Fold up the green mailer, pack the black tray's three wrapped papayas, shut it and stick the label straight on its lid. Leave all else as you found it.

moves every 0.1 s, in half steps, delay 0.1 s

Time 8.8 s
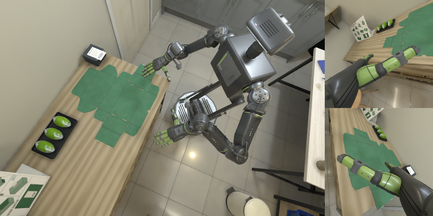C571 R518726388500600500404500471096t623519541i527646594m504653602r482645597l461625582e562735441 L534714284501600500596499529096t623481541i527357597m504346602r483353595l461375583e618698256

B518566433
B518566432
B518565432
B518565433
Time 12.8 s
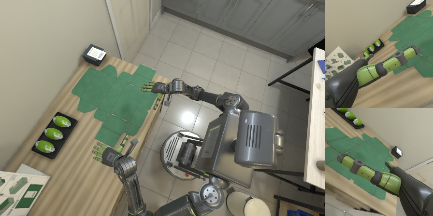C571 R515726347500600500408500540096t623519541i527646594m504653602r482645597l461625582e584735357 L460714257501600499592499460096t623481541i527357597m504346602r483353595l461375583e503697181

R498504501500498502500 L501504504500502500500
R472534506501486506500 L492542517505518505500
R444564509501472513500 L484584531508534510500
R429570503500462516500 L483598537510544511500
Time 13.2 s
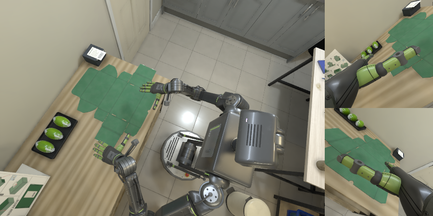C571 R509733348496600500405496530096t623519541i527646594m504653602r482645597l461625582e588737356 L458723261498600502586503449096t623481541i527357597m504346601r483353595l461375583e505702180

R425562494499456520500 L483592535511548513500
R425554488499454522500 L484588533513548513500
R427548486499456522500 L484586531513548513500
R427548486498456524500 L484592533513548513500
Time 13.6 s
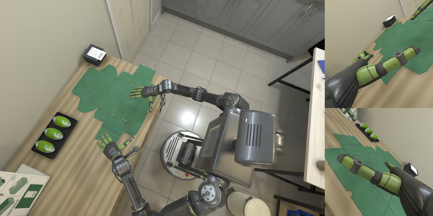C571 R494744347484599497401484502096t623519541i527646594m504653602r482645597l461625582e591738356 L455740268493599511566513426096t623481541i527357597m504346602r483353595l461375583e509708178

R423550487498456524500 L481596535514546512500
R418556488499458522500 L486582525510530509500
R420558491500464518500 L493558513505514505500
R446552493501476515500 L501528504
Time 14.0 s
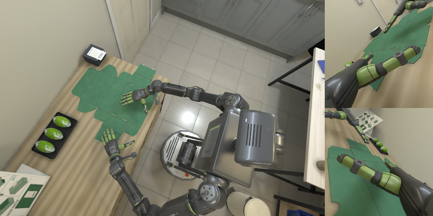C571 R477756344472595489409470471096t623519541i527646594m504653602r482645597l461625582e586737355 L451759274490597521542523412096t623481541i527357597m504346602r483353595l461375583e511715182

R474540496500488508500
R492524498 L504496499500500502500
hold
hold
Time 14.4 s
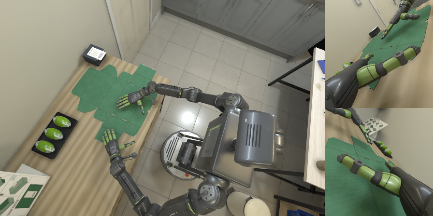C571 R471764343469594487413466464096t623519541i527646594m504653602r482645597l461625582e580735353 L451761274490597522541524412096t623481541i527357597m504346602r483353595l461375583e512717183

hold
R500526500 L502526500
R500554500 L502554499
R502556499500498500500 L504556499
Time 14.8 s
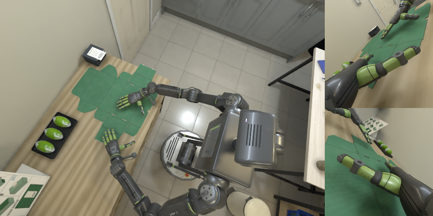C571 R470768343469594487413466464096t623519541i527646594m504653602r482645597l461625582e580735352 L451765274490597521541524412096t623481541i527357597m504346602r483353595l461375583e512717183

R500538498 L502540499
R504532499 L502526500
R505532497i501501499m500494508r500498502 L505524497m500503504
R514528485i501501498m500489512r500497504 L516520485i500503502m500507508r499497496
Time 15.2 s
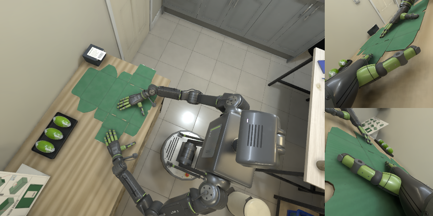C571 R470773343465593486415462464096t624520539i527647592m504658597r482649593l461625582e580737350 L452772274488597523541526412096t623481541i527354594m504343598r483353595l461375583e514721185

R526524469504498493500t499498505i502501498m500489513r500494507 L528516470497498497500i500503504m500508510r498496495e513492464
R540524452504494491500t498498508i502502496m502490512r501492510l499501498 L545514451495498497500i501506507m501510512r498497494
R551524440t498500508i503503494m503489512r502491510l498502497 L556512437493498496500i501509510m502511512r500500499
R555524435506494491500t499505505m506489512r504490511l500501499 L562512431493496496500i501510511r501501502
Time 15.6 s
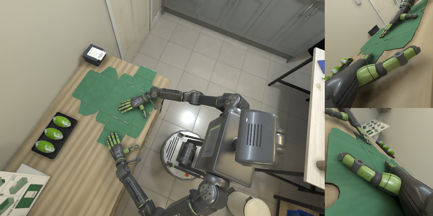C571 R474773337465592484415462464096t623520540i528648591m502657597r480648593l460625582e584740349 L458773268487596524542528413096t623481541i527354594m504343597r481350591l461375583e517720178

R555526435506492491500t500510501i500502497m507489512r505490511l501500500 L562516431i501510511m502511512
R555526435504492491500 L560518430493496494500i500510510m502511512r501500500
R555526435504494491500t500493502i498498503m501496505r501497504l500498503e542524473 L560518432i498510510r500502502
R555526435504492491500t500488501i498497504m500493508r501494506l500497503e538522472 L562518431491496494500i497509509m500511511r500502503
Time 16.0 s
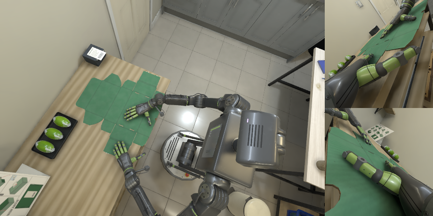C571 R485774322464592484417461461096t623528540i528648591m504657597r482648594l460625582e596746344 L471772253486596525545529415096t623481541i528357597m506345600r482352594l461375583e528713160

R555522435505492489500t500484502m500490511r501491510 L562520431i496509509m499511511r500503503
R554522437505492489500t498482506i500500499m502489512r503490511l499499501 L560520430489496493500i495509509m498511511
R554524437505492489500t497485507i501504495m503489512r504491510l500497503 L560520430489496493500i494509508m498511511
R554526439506492491500t498490506m505489512r506491510l500496504 L558520430489496493500i495508508r500501501
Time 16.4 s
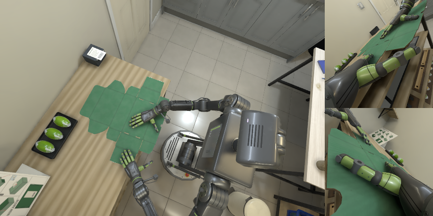C571 R495773309465592482418461459096t623511541i527647593m503656599r481647595l460624584e604750339 L483772240485596525547529417096t623481541i526357597m503346601r482355597l461375583e535702149

R551526442506492491500t500502499i502504495m506489512r507491510l501496505 L555520433490494491500i497508508r501501502
R543526451505492489500t500502501i500500499m508489512r507491510 L546520445i500506507m501511511r501502503
R534526463 L535520459i502506507m502511511r501503504
R522526478 L523518475i504506507m503511511r501504505
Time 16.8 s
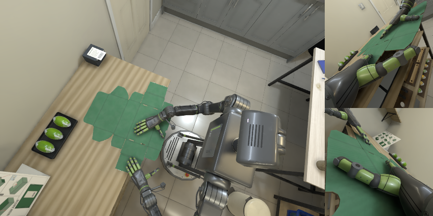C571 R501773301465592482419461457096t622512542i528649590m504655600r483646596l460622586e609751335 L491772231484596525548529417096t623481541i524356596m503345600r482354597l461375583e540694144

Li506508508m504511511r501505505
Li506508508r500502503
Li506507507m502510510r498500500
R510526494505492489500 L510514492i504507507m501509510r497500500
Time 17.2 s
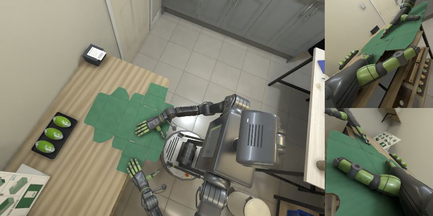C571 R502773300465592482419460458096t622512542i527648590m505655600r483646597l460622586e610752334 L491772229485596525549529418096t623481541i528356596m506345600r484354596l461375583e542693143

R507522498504492493500 L510490492i502507507m499508509r495498496
R504516501501494494500 L508464492i501507507m497507508r495497495
R503514505501494494500 L489456493i497506506m495508509r499500499
R501512506503494497500 L468456496i496499499m496502502r503503503
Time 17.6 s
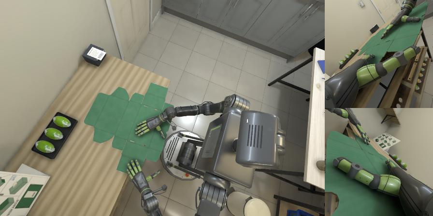C571 R502773300463591481420459457096t622512542i527648590m506653602r485644598l460621588e610752335 L492768227487597522550525417096t623481541i530362602m504351607r478351592l461375583e541688142

R501510506503494497500t502507487i499495507m497501499r497501498l499503496 L454456493i497495495m500497496r504503505
R501508506502496499500m494502497r493503496l499503496 L452464493m502494494
R501506504502496500500t501508485m491504494r491504494l499503495 L445478497500500498500i500496496m502495495
R499502504503498505500t500505490i500499502m491503494r492501497l500501499 L440490502503500497500r500501500
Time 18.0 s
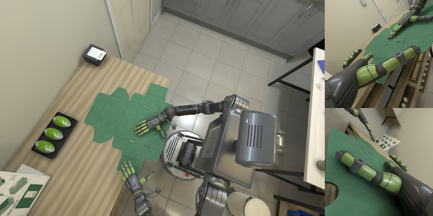C571 R501773300462590480421457455096t624519529i527645595m502655599r479646595l460623584e610751337 L480760226488597520550524417096t623481541i526357598m504347603r482354597l461375583e537683143

R497500503504500507500t500501498i500498503m496500498r500499501 L435492505505500495500r500499498
R497498503505500514500t500498503i500496504m503498503r504498503l500499501 L422496508513498487500r500497496
R495498503507500520500t500495509i500497503m506497505r506499503 L408504513524496477500
R493500502508500525500t499494511m506498504l500499501 L407510521530496470500
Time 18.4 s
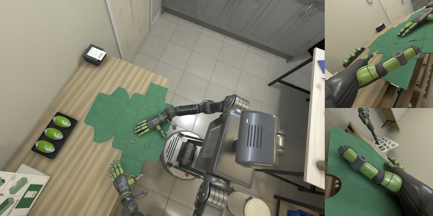C571 R500773301455588483425453454096t624520526i527642598m500655599r480645596l460623585e611751337 L466760227495596528553526419096t623481541i527356597m504347602r482355597l461375583e536696146

R495500505508500525500t499495510r502499501 L413512526533498465500
R495500505510500527500t498495510i501500499 L434510525528498470500
R493500504511500530500i501501499 L468504515514498485500
R493498504511500530500t500500501 L493500502501498496500
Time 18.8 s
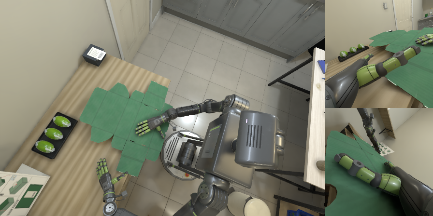C571 R498772302439579488435442450096t623514537i527643597m504654601r482645597l460623585e614751339 L450762233516586548561530426096t623481541i527356597m504347602r482353595l461375583e525716165

R493498504509500529500
R495500505507500522500t501506490i499499501m500498502r500499502
R497500503503500513500t501507488r500499502
R500500502t500507487 L502498500500500500500
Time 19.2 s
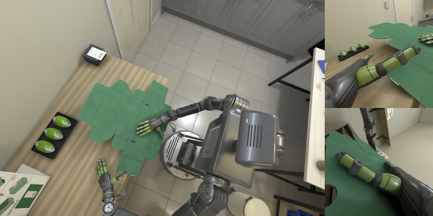C571 R496771302426567493446435447096t624518532i527644597m505654602r482645597l460623585e615749344 L450762233516587547561529426096t623481541i527356597m504347602r482353595l461375583e524717166

Rt500506489
Rt500502497r500500499
Rt500496507m500501500 L508502518502504500500
Rt500493512 L515514555503514503500
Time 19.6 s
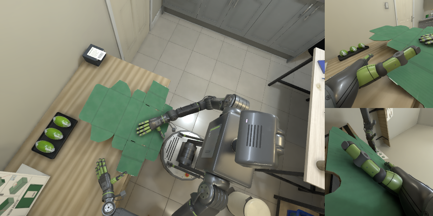C571 R496771302426567493446435447096t624523522i526643597m504653602r482644598l460623585e614748345 L451762234517586548560530426096t623481541i527356597m504347602r482353595l461375583e524717167

Rt500493512 L523520584503524503500
Rt499493514m500501499 L524514594503528503500
Rt498494513m500502498 L523506594502528500500
Rt498495510i501500500 L521502593500530500500
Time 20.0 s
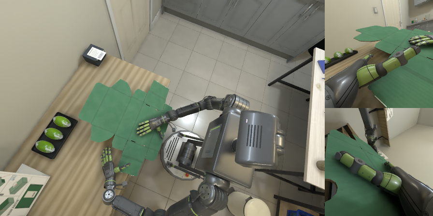C571 R496771302426567493446434447096t624515536i526643597m505654601r482645597l460623585e615748345 L455766251523585547547532418096t623481541i527356597m504347602r482353595l461375583e520722176

Rt499497505m500501498r500500501 L518498595500532500500
Rt501501496i501500501r500498504 L518498597500534500500
R500502502499498494500t502507487m500504494 L514498578500530502500
R504504501496498483500t501508485m500504494r500496505e502510474 L509498541500516502500
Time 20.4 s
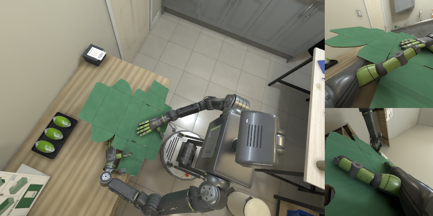C571 R496771302427568492445435447096t624515535i527644597m505654602r483645598l460623585e615748345 L459766272535585539523532408096t623481541i527356597m504347602r482353595l461375583e510722197

R509502498493500471500t500509483i499501499r499503496
R514502495490500467500t500503494i499502498m500504495
R514504495488500464500t499493512i500503496m500502497r500504495
R511506498489500462500i500504495m500501499r500504495 Li501500500
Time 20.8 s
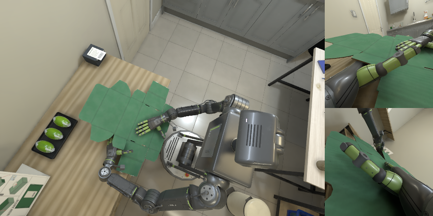C571 R498772302441579487434443451096t624522522i527645596m505657598r482647595l460624584e615751338 L460766273536585538522532408096t623481541i526356597m504347602r482353595l461375583e510722199

R512512501491500461500i500504495r500504494l501498503 L503490497502506500500i502500500
R514522501496502456500i500500499m499502497r499503494l501495506 L512474486506516499500i504500499e489484495
R512528501500502459500i500498503m498501498r498503495l499493508 L522460478508524502500i506499497
R508526502501500471500i500499501m497500499r497501498l498492510 L533456475505526503500i509497495
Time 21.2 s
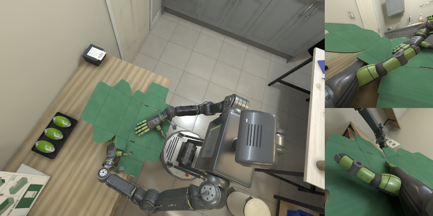C571 R501773301461591483422458454096t623514536i527648591m506660594r483652588l461627580e612752334 L461764271540584537516533407096t623481541i524359599m504347602r482353595l461375583e509721199

Ri501500500m496500500r497500500l497491510 L542466479503524503500i510495493
Rt501503496i501500500m496501499r500495507l497491509 L548478481502522500500i509497495
Rt501504493i502501497r502494509l497493507 L552492482502518500500i505500500
Rt501505491i503501498m500499500r502495507 L556508481501512502500i500504505
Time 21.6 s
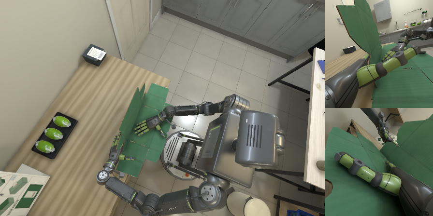C571 R502774301467593483420462454096t624516533i527649590m502660594r480650591l459624583e609752334 L470758266545584532500535406096t623481541i531354593m504347602r482353595l461375583e509719194

Rt500501499m503499501r503493508l499492508 L558522481500508502500i497503505
Rt500497506i503501498m506499501r504493509l499491509 L556536481i496503505
Rt499496509m508501499r505490511l500491509 L545538484i497504505
Rt499497506i499500500m507503496r505490511l501492508 L524524494i497507509
